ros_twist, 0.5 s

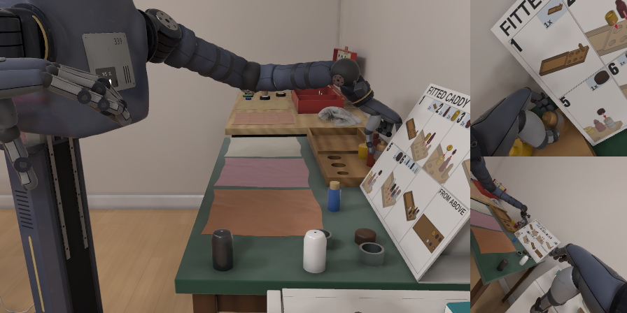R 359 -341 1032, 29 41 -87, 50 71 50, 96, tips 15 -12 123, 21 106 124, 4 106 125, -13 107 122, -28 104 102. L 607 430 843, 0 0 -100, -93 -37 0, 35, tips 15 -20 124, 24 -70 125, 7 -70 125, -10 -43 56, -22 -42 51. Base. Camera 715 -664 1150, -42 86 -29, 90 43 -3

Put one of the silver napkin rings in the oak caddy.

right_twist: {linear: {x: 0.000, y: 0.000, z: 0.000}, angular: {x: 0.00, y: 0.00, z: 0.00}}
right_gripper: {position: 0.096}
right_thumb: {thumb_x: 0.000, thumb_y: 0.000, thumb_z: 0.000}
right_index: {index_x: 0.000, index_y: 0.000, index_z: 0.000}
right_middle: {middle_x: 0.000, middle_y: 0.000, middle_z: 0.000}
right_ring: {ring_x: 0.000, ring_y: 0.000, ring_z: 0.000}
right_little: {little_x: 0.000, little_y: 0.000, little_z: 0.000}
left_twist: {linear: {x: 0.001, y: -0.001, z: -0.022}, angular: {x: 0.00, y: 0.00, z: 0.00}}
left_gripper: {position: 0.020}
left_thumb: {thumb_x: 0.000, thumb_y: 0.000, thumb_z: 0.000}
left_index: {index_x: 0.000, index_y: 0.000, index_z: 0.000}
left_middle: {middle_x: 0.000, middle_y: 0.000, middle_z: 0.000}
left_ring: {ring_x: 0.000, ring_y: 0.000, ring_z: 0.000}
left_little: {little_x: 0.000, little_y: 0.000, little_z: 0.000}
cmd_vel: {linear: {x: 0.000, y: 0.000}, angular: {z: 0.000}}
